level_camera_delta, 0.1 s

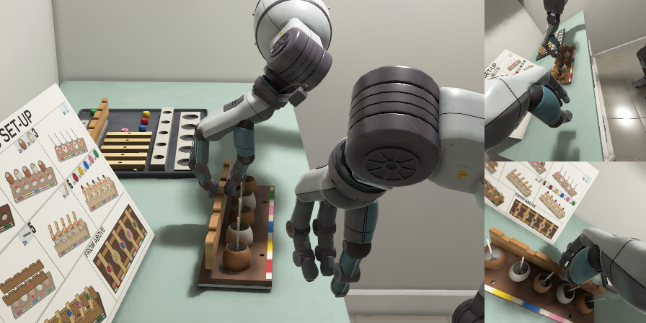R -28 481 1057, -4 100 -5, -100 -4 6, 6, tips 21 45 153, 33 72 155, 8 72 154. L 110 417 678, 0 100 1, 41 0 -91, 20, tips 21 -38 153, 30 -78 155, 6 -78 154. Base. Camera 559, 1 38 92, 100 -2 0

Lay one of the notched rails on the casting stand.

R500509500500500500494t502521493i498488496m499489495 L500500500500500500501t500500500i500500500m500500500 B500500500
